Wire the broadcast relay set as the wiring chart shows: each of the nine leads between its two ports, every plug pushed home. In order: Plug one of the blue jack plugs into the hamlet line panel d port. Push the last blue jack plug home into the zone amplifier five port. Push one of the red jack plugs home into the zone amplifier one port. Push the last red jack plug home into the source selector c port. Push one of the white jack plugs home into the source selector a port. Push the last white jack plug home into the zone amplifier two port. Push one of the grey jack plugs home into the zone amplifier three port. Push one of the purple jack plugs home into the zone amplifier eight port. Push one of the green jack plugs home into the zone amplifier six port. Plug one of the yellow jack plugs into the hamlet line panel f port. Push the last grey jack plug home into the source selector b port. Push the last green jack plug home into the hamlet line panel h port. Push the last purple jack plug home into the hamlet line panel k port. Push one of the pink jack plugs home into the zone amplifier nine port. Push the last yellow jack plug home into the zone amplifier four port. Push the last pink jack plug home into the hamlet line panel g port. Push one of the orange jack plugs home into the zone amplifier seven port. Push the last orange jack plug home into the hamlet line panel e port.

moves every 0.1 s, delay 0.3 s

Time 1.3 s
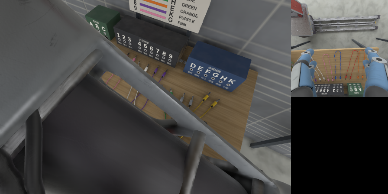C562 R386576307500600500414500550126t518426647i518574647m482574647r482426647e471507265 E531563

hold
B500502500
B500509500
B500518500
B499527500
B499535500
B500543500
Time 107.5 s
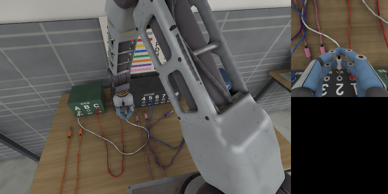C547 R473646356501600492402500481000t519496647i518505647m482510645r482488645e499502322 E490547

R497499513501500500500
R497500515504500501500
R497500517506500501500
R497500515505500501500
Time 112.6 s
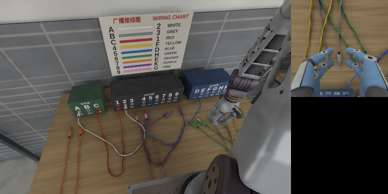C547 R594646347501600494402499479030t519477647i518523647m482524647r482477647e577494319 E490547

R500518502501499500500t500508497i500489496m500488496r500512496
R500511501t500500501i500501501m500500501r500499501
Ri500502501m500502501
Rt500498502i500504503r500495503
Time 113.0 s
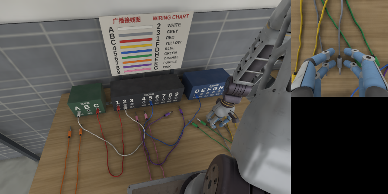C547 R594655348501600495403500478022t519481646i518519646m482519646r482482646e580501326 E490547

Rt500504500i500497501
hold
Rt500505500
Rt500504500i500495500
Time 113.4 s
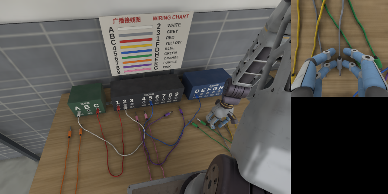C547 R594656348502600495403500477019t519483646i518517646m482514645r482486645e581502327 E490547

Rt500504500i500495500
Rt500504500i500495500
Rt500504500i500495500
Rt500504500i500495500
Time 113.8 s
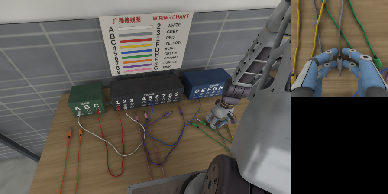C547 R594656348501600495403500477008t519489646i518513646m482515645r482486645e581502327 E490547

Rt500504500i500495500
Rt500505500i500495500
Rt500505500i500494500
Rt500506499
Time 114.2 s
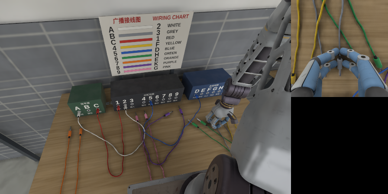C547 R594656348501600495403500477000t519493647i518509647m482515645r482486645e581502327 E490547

Rt500503499i500496499m500500501r500500501
Rt500515492i500479489m500483493r500517493
Rt500526484i500464476m500467483r500533482
Rt500533477i500455465m500459473r500540472
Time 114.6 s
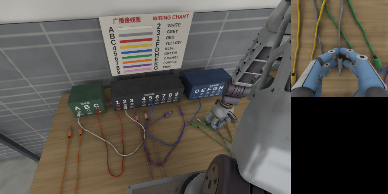C547 R594656348501600495403500477000t519494648i518508648m482517646r482485646e580502327 E490547

Ri500456466m500462475r500538474
R500496500t500530478
R498484500
R495469500
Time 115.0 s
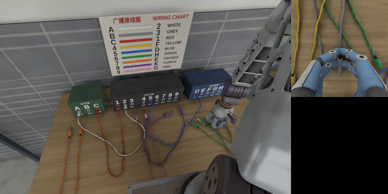C547 R594656348501600495403500477000t519497646i518505646m482512644r482489644e580503328 E490547

R492456500
R482457501i500458467
R466469502
R454484502499501500500
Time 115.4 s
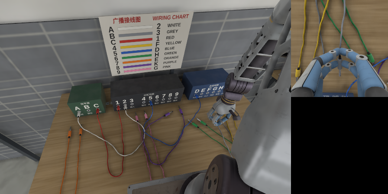C547 R592647348502600495403500477000t519497646i518506646m482512644r482489644e578497323 E490547

R448493503
R446499503
R446500503
R446501503500501501500
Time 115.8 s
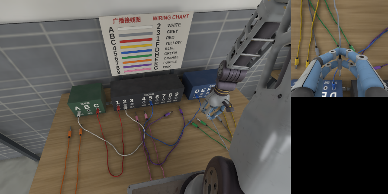C547 R577635349502600495402501478000t519497646i518506646m482512644r482489644e565487315 E490547

R446501503
R446501502
R446500502
R446500503500501501500
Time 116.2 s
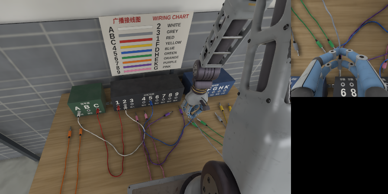C547 R554635350502600494402501479000t519497646i518506646m482512644r482489644e551485317 E490547

R446500503
R446501503
R446500503
R446500503499501501500
